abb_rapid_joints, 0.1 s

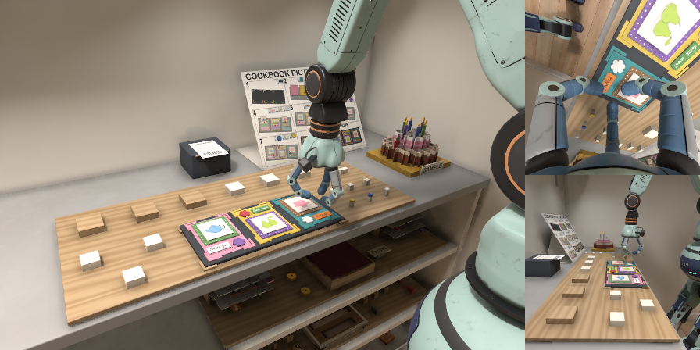R joints 15 24 126 5 23 -5, 358 -100 71, 0 0 -100, 97 -26 0, 28, tips 0 -22 132, 19 11 132, -19 11 133. Torso joints 280. Base. Camera -33 477 460, 63 -64 -44, -71 -71 2
MoveAbsJ [14.9,23.8,126.1,5.4,22.9,-4.8], vmax, fine, tool0;
g_MoveTo 28.5;
Set_thumb [0.0,-22.4,132.4];
Set_index [19.1,11.0,132.2];
Set_middle [-19.3,11.1,132.7];
Set_torso [280.0];
Set_base [0.0,0.0,0.0];

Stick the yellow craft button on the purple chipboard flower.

MoveAbsJ [21.7,23.3,124.9,6.7,25.1,-12.7], vmax, fine, tool0;
g_MoveTo 28.4;
Set_thumb [0.0,-22.6,132.5];
Set_index [19.7,10.8,133.0];
Set_middle [-19.8,10.8,132.3];
